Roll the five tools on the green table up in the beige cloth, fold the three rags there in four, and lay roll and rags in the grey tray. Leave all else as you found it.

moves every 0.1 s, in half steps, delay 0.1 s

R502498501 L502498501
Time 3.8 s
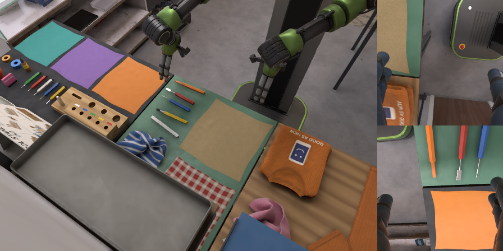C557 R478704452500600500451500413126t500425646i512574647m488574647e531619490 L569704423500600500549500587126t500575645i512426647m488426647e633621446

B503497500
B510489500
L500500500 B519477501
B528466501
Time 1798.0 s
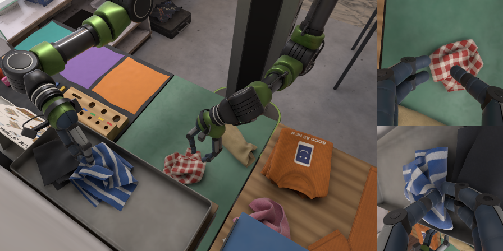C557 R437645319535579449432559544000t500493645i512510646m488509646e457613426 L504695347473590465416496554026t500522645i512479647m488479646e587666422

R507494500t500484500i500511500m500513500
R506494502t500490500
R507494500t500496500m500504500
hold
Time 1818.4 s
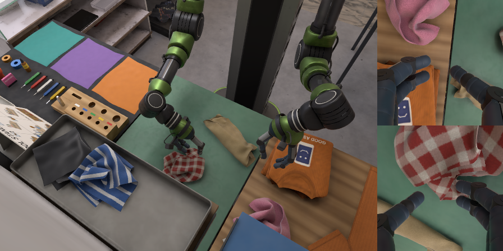C557 R497723364531594483417535543042t500470645i512529647m488529646e495662461 L557688338481594471415498552026t500522645i512479647m488479646e600668424

R502512501
R502516501
R502518501
R500514503
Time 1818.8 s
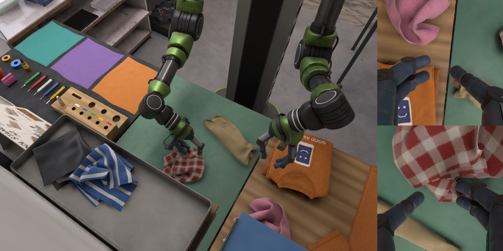C557 R497726364532593482417537542042t500470645i512529647m488529646e494662461 L557688338481594471415498552026t500522645i512479647m488479646e600668424

hold
hold
hold
R491500508
R484500515
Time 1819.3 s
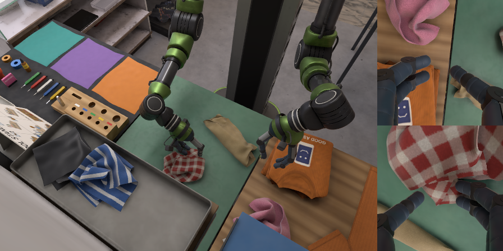C557 R497727364532593482417536542041t500470645i512528647m488529646e494662461 L557688338481594471415498552026t500522645i512479647m488479646e600668424

R477500520
R477500520i500502500m500501501
R477500520
R477500520
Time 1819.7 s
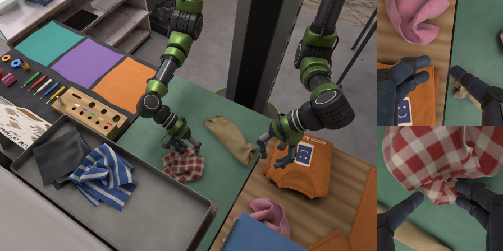C557 R493727367532593482417537542041t500470645i512528646m488528646e493662463 L557688338481594471415498552026t500522645i512479647m488479646e600668424

R474500521m500502501
R476500522
R476500522m500503500
R476500522i500502500
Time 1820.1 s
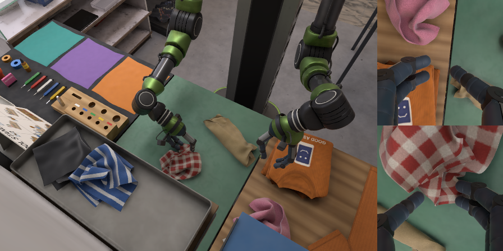C557 R489727371532593482417537542041t500470645i512529646m488527647e493663465 L557688338481594471415498552026t500522645i512479647m488479646e600668424

R477500520m500504500
R478500519i500502501
R485500514i500502501
Ri500502501
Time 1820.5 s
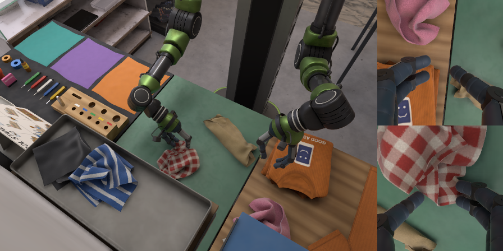C557 R485727374532593482417536542042t500470645i512529646m488529646e492663466 L557688338481594471415498552026t500522645i512479647m488479646e600668424

R498500503m500503501
hold
hold
R502502501502500504500t500505500i500496500m500496500
R502502501506498509500i500495500
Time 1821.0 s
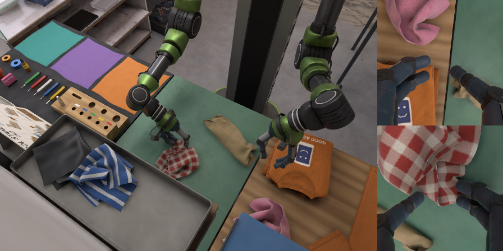C557 R484727374532593482417536542042t500470645i512529647m488529646e492663467 L557688338481594471415498552026t500522645i512479647m488479646e600668424

R502504501508498513500t500505500i500495500m500495500
R500502500508496516500t500502500i500498500m500499500 L502498501
R499502502508496516500t500507498i500494499m500494499
R499502502508496516500t500513496i500490498m500490498
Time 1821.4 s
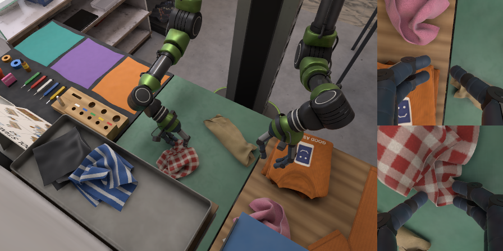C557 R484728375524596487414528542032t500475645i512524646m488524646e493663466 L557688338481594471415498552026t500522645i512479647m488479646e600668424

R500504503506498515500t500514495i500489497m500489497
R502502501506498515500t500509497i500493498m500493498
Rt500502501i500497500m500497500
Rt500498502i500501501m500501501
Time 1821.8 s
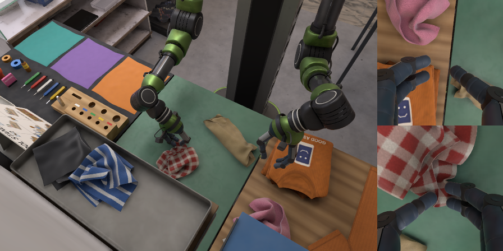C557 R484729375516598492411518542008t500489641i512513644m488514644e494663465 L557688338481594471415498552026t500522645i512479647m488479646e600668424

Rt500496503m500502502
Ri500501501
Ri500502501
Rt500498501
Ri500501501
R502500501504500505500t500498501m500501501
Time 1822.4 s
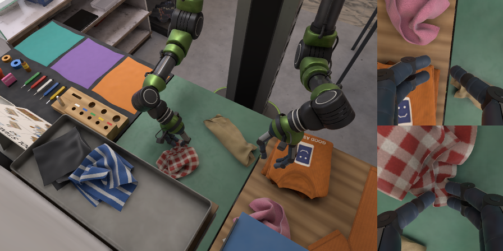C557 R484729375515599492411517542014t500484644i512515646m488516646e494663465 L557688338481594471415498552026t500522645i512479647m488479646e600668424

R502502501506498512500
R503504500508498516500
R503504502508498516500
R504506501508498516500
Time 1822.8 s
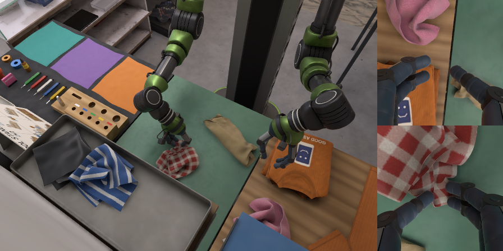C557 R484729375508600495410510542016t500483645i512515646m488516646e495663464 L557688338481594471415498552026t500522645i512479647m488479646e600667424

R503506502508498516500
R502506501508498513500
hold
R500504503m500501500
